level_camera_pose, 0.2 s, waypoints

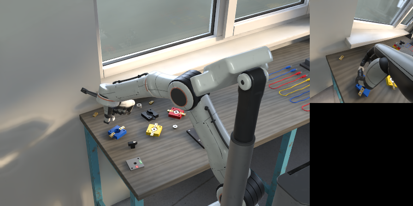R -190 1078 1376, -21 97 13, 40 -4 92, 7, tips 25 46 155, 26 83 157, 9 64 89, -14 61 79, -31 60 72. Base. Camera 1128, 0 59 81, 100 0 0
R452770594479597513540496592007t500500500i500500500m500500500r500500500l500500500 B500500500

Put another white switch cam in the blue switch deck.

R456770587475597508516496599000t501510496i502490495l501500500
